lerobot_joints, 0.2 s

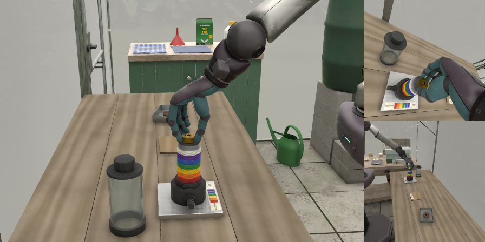R joints -50 24 -23 107 -32 26 67, 519 205 165, -1 1 -100, 99 -17 -1, 21, tips 15 28 124, 21 65 125, 3 64 125, -12 60 122, -28 62 109. Torso joints 737. Base. Camera 424 1017 499, 13 -93 -35, -99 -13 0
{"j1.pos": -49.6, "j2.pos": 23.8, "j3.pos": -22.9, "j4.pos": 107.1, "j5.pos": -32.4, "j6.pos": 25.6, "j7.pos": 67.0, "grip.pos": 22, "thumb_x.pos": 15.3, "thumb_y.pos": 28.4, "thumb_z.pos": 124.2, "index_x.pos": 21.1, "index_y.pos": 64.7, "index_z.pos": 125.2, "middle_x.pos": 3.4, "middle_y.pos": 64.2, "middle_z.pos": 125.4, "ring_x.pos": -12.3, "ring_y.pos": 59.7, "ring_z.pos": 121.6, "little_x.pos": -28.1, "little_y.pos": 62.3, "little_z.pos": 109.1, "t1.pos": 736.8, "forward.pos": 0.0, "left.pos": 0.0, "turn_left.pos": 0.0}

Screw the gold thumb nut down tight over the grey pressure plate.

{"j1.pos": -58.9, "j2.pos": 32.2, "j3.pos": -30.7, "j4.pos": 97.1, "j5.pos": -26.7, "j6.pos": 47.6, "j7.pos": 91.9, "grip.pos": 6, "thumb_x.pos": 16.9, "thumb_y.pos": 46.3, "thumb_z.pos": 118.7, "index_x.pos": 20.5, "index_y.pos": 56.5, "index_z.pos": 122.7, "middle_x.pos": 4.1, "middle_y.pos": 57.1, "middle_z.pos": 122.6, "ring_x.pos": -12.2, "ring_y.pos": 59.0, "ring_z.pos": 121.5, "little_x.pos": -28.0, "little_y.pos": 62.9, "little_z.pos": 109.1, "t1.pos": 736.7, "forward.pos": -0.1, "left.pos": -0.1, "turn_left.pos": 0.0}
